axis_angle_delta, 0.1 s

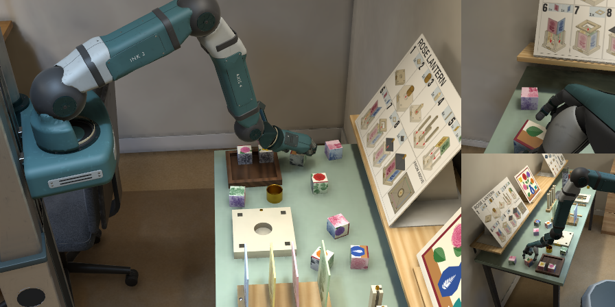R 658 128 43, 28 51 -81, 87 -49 0, 36, tips 15 12 124, 15 81 125, 6 43 74. Base. Camera 107 -1202 1129, 20 77 -60, 96 -29 -4

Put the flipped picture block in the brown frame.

position: 0.0 0.0 -0.2; rotation: -0.89 -0.31 0.32 0.3; gripper: 3.6; thumb: 0.0 -0.1 0.0; index: 0.0 0.0 0.0; middle: 0.0 0.0 0.0
base: 0.0 0.0 0.0
